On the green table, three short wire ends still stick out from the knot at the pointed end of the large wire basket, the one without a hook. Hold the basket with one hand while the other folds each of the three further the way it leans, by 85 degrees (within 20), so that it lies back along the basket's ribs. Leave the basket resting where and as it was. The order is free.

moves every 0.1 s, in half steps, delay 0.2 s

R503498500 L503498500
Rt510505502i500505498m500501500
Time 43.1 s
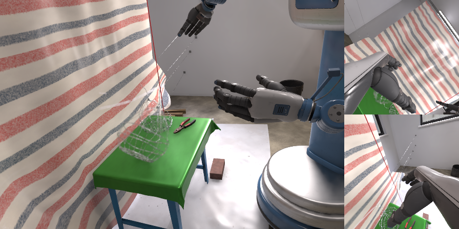C525 R505543595429570510518503598136t521485675i530648677m506649678r482650673l460647646e541432640 L545569440460485591591508541136t521515675i530352677m506351678r482350673l460353646e701561380

Rt552537501i502521490m500513498r500506498l500501499
Rt582581481i505540476m500532493r498517494l496506496
Rt571616452i507548465m500549483r495541479l491514490
Rt514622433i506535473m501551472r494541477l485526478
Rt474587448i503517484m501534475r495534475l487524479
Rt473541475i501507493m501513488r498513489l492514486
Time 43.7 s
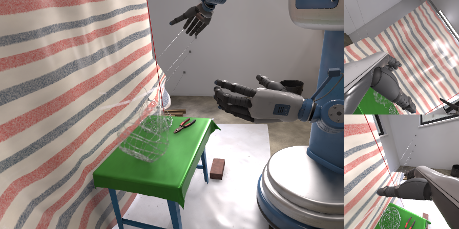C525 R506543595429570510518503598087t613582645i535689653m505692667r479680660l455653642e541432640 L545569440460485591591508541136t521515675i530352677m506351678r482350673l460353646e701561380

Rt487511495i501502497m500499501
Rt495494510i502490510m500462525r501481515l499499500
Rt488483519i503475520m500383522r504419529l503464520
Rt476475522i504469523m501351464r509363490l516405509
Rt465476516i502468519m501392421r509378430l523388461
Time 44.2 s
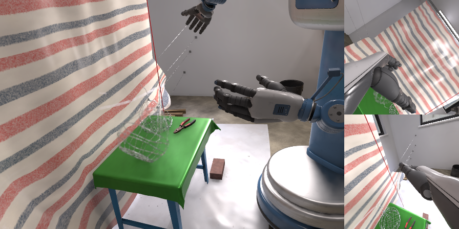C525 R506543595429570510518503598031t583640615i539695648m506691666r476690653l445667630e541432640 L545569440460485591591508541136t521515675i530352677m506351678r482350673l460353646e701561380

Rt467490507i501481510m501460424r507437414l516426430
Rt478495500i499489505l510478447
Rt488493495i499496502m500500489l504500482
Rt502489497r500501496l501502493
Rt500496498l501501497
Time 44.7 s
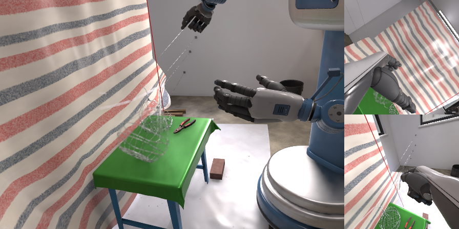C525 R506543595429570510518504598000t546619635i541658671m508557593r486553586l468551583e541432640 L545569440460485591591508541136t521515675i530352677m506351678r482350673l460353646e701561380

R502498501499500502500t500496499i500499500l500500497
R502498501497502503500l500501498
R502500501495504503500l500501498
R499502502493506505500
R497504503489506507500
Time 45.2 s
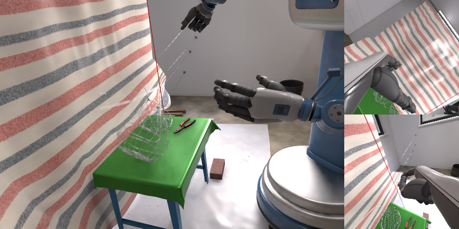C525 R505543595429569510519505598000t547611634i540656672m507557591r486553583l469553578e541432640 L545569440460485591591508541136t521515675i530352677m506351678r482350673l460353646e701561380

R497504503488508508500
R499504504487510510500
R497506503485510511500
R495508503482512511500e507514519
R495508506478514513500e513516524
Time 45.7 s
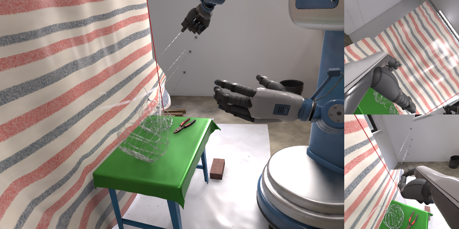C525 R504544596425565509525516595000t547611634i541656672m507557591r486554583l469553577e543436645 L545569440460485591591508541136t521515675i530352677m506351678r482350673l460353646e701561380

R495508506477516515500
R495510506477516515500
R495512506474518515500
R495514506473520516500e517530533
R495514506472522518500e517530533
